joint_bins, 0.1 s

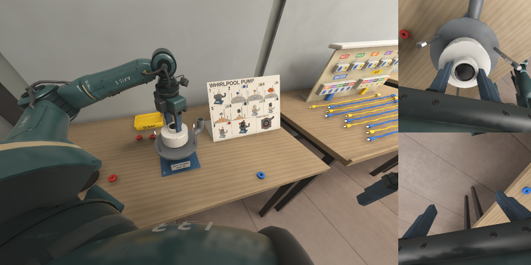R joints -27 133 25 119 -60 65 -138, 383 -279 205, 0 0 -100, 0 100 0, 110. L joints 83 67 -68 115 -86 105 33, 395 306 205, 0 0 -100, -27 -96 0, 47. Torso joints 330. Base. Head 29 41. Camera 103 40 506, 66 36 -66, 48 -88 0

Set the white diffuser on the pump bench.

128 128 128 128 128 128 128 255 140 125 128 123 136 137 129 95 128 128 128 128 128 128
